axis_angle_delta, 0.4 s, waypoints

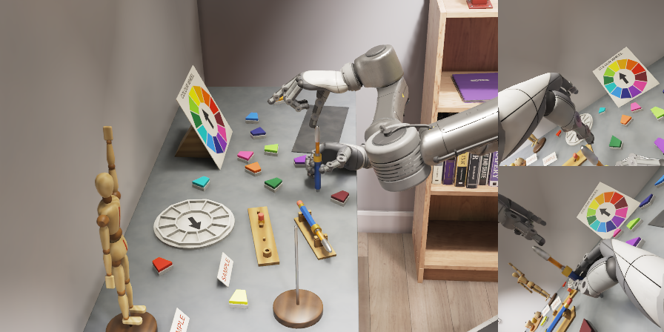R 637 17 67, 32 95 5, 94 -32 7, 8, tips 16 37 134, 24 62 136, 7 61 135, -11 60 131. L 688 8 210, 47 6 -88, -87 -10 -48, 62, tips 11 -4 137, 17 -117 132, 6 -48 92, -11 -45 90. Base. Camera 400 1544 1025, 22 -82 -52, -97 -23 -5

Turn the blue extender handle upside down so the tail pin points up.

right position: 0.0 0.0 -0.1; rotation: -0.90 0.43 -0.07 0.2; gripper: 0.0; thumb: -0.4 2.5 -1.0; index: -0.2 -1.6 -0.6; middle: 0.0 -0.6 -0.2; ring: 0.0 -0.1 0.0
left position: 0.1 0.2 -0.1; rotation: -0.33 0.64 0.69 0.7; gripper: 7.2; thumb: -0.2 1.3 -0.3; index: 0.0 0.7 0.3; middle: 0.1 0.1 -1.1; ring: 0.1 0.1 -1.8
base: 0.0 0.0 0.0
